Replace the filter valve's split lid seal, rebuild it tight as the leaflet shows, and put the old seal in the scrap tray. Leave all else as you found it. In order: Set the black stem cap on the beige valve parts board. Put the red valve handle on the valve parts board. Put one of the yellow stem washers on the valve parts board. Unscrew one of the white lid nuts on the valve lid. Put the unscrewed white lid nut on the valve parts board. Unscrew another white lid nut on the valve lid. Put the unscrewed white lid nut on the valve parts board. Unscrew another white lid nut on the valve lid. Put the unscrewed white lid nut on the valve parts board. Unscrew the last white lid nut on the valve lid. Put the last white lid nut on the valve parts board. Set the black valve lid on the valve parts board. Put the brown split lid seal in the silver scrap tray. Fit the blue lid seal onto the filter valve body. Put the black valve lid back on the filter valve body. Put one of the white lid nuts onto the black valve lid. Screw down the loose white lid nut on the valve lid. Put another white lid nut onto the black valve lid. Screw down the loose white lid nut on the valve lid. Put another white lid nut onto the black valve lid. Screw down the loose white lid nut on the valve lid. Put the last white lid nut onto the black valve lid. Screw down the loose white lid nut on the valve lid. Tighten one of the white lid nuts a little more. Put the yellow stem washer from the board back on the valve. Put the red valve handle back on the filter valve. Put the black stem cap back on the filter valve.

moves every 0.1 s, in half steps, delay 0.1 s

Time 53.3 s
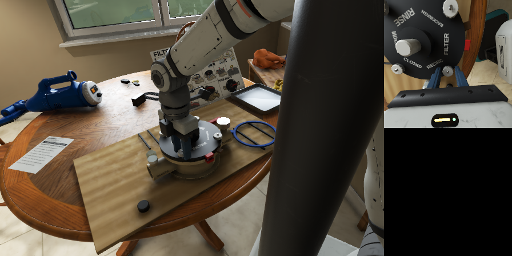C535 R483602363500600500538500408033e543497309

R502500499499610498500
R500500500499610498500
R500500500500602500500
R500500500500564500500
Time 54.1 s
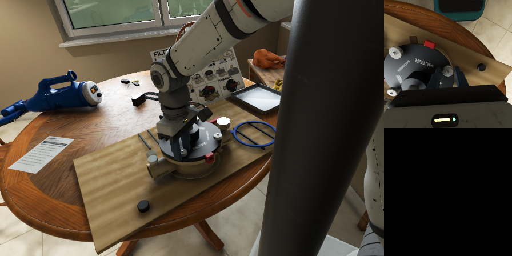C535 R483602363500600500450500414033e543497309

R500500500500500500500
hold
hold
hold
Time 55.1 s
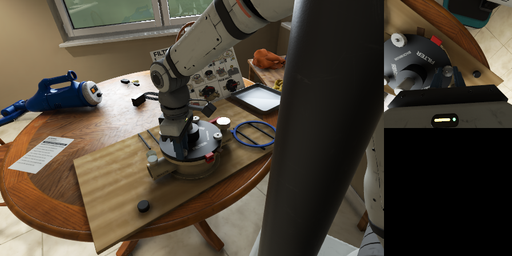C535 R483602363500600500492500400024e543497309

R500498500501390502500
R500498500503390501500
R500498500503390501500
R500498500501388502500
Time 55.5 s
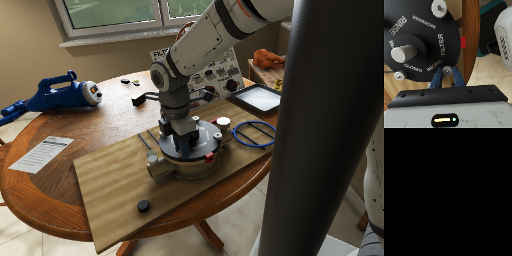C535 R483602363500600500568500427024e542497309

R500498500501388502500
R500500500501390502500
R500500500501390502500
R500500500500390500500
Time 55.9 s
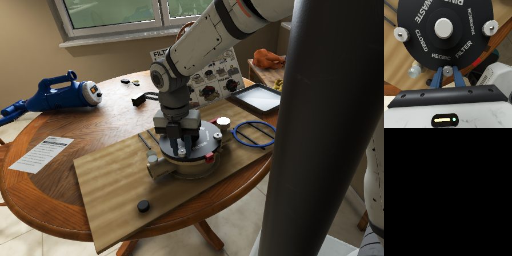C535 R483602363500600500600500502024e542497309

R500498500500390500500
R500498500501390502500
R500500500501390502500
R500500500500390500500
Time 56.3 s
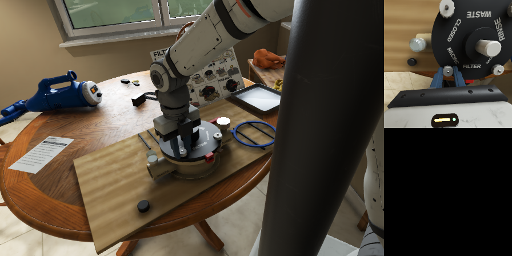C535 R483602363500600500557500582024e543497309

R500500500500388500500
R500500500501388502500
R500498500501390502500
R500498500502390499500
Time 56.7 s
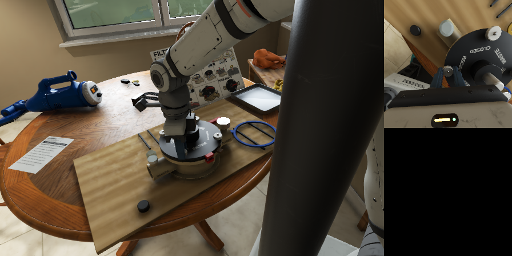C535 R483602363500600500488500599024e543497309

R500500500503390501500
R500500500501390502500
R500498500501390502500
R500498500503390501500
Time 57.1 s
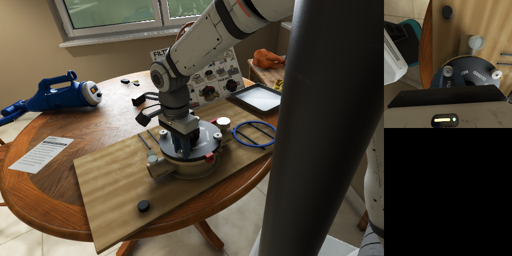C535 R483602363500600500418500558024e543497309

R500498500503388501500
R500498500500388500500
R500498500500390500500
R500500500501398502514
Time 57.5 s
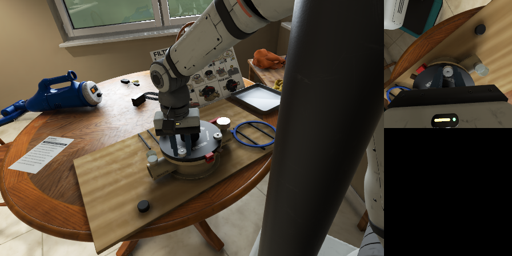C535 R483602363500600500402500478024e543497309

R500500500500436500510
R500500500500478500500
hold
hold
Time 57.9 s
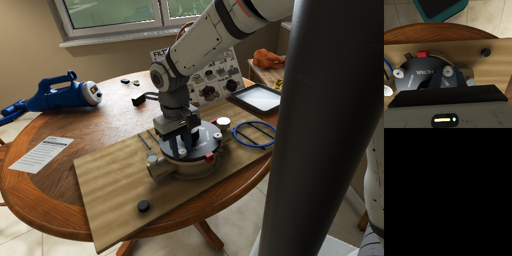C535 R483602363500600500418500443034e543497309

R500500500500500500500
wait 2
R502498499500546500500
R502498499500594500500
R500500500500610500500
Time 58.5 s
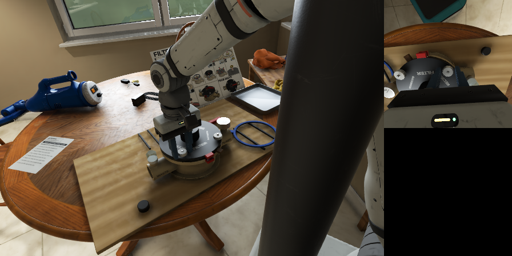C535 R483601363500600500404500473034e543497309

R500500500497610499500
R500500500497610499500
R500500500500610500500
R500500500500610500500
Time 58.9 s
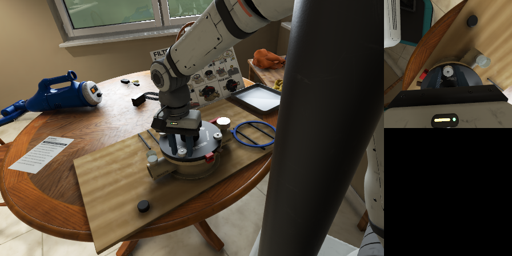C535 R483602363500600500415500553034e543497309

R500500500499610498500
R500500500499610498500
R500500500500610500500
R500498500500610500500
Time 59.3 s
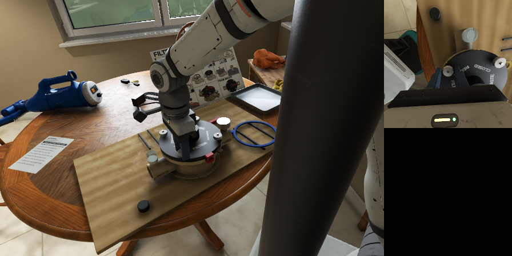C535 R483602363500600500483500598034e543497309

R500498500498610501500
R500500500498610501500
R500500500499610498500
R500500500499610498500
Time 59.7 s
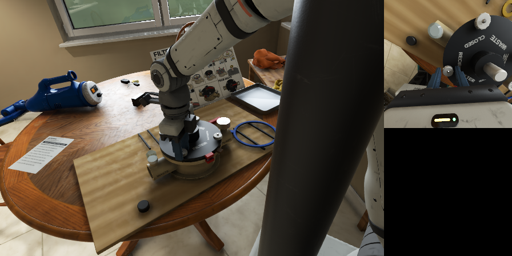C535 R483602363500600500553500585034e543497309

R500500500500612500500
R502500499500612500500
R500500500498610501500
R500500500498610501500
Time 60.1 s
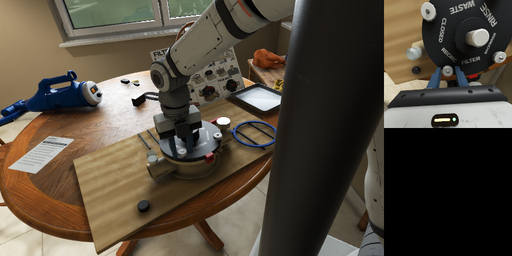C535 R483602363500600500600500507034e543497309

R500498500500610500500
R500500500499610498500
R500500500499610498500
R500500500500610500500
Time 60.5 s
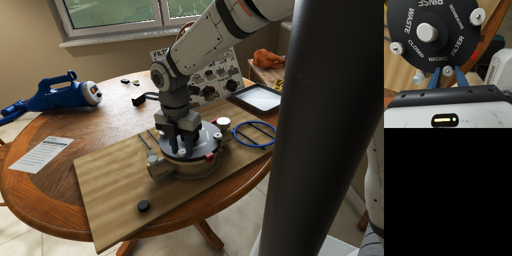C535 R483602363500600500579499439034e542497309

R499498498500610500500
R500500500500610500500
R500500500500610500500
R500500500500610500500
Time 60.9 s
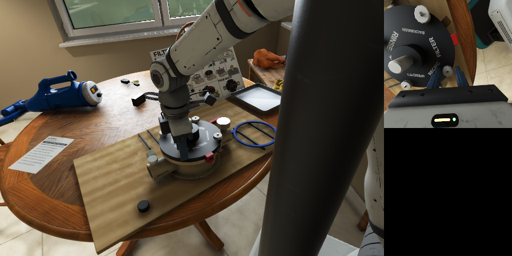C535 R483602363500600500508500400034e543497309

R500500500500602500500
R500500500500564500500
R500500500500524500500
hold
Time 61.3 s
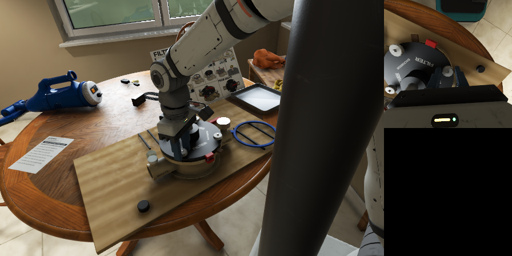C535 R483602363500600500450500414034e543497309

R500500500500500500479
hold
hold
hold
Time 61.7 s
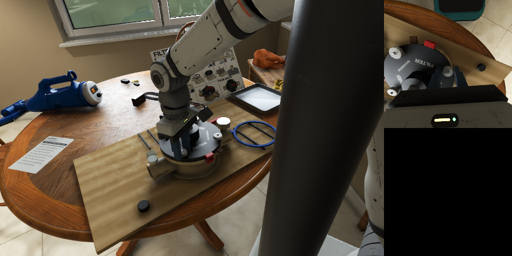C535 R483602363500600500450500414026e543497309

hold
hold
R500498500500456500500
R500498500500412500500
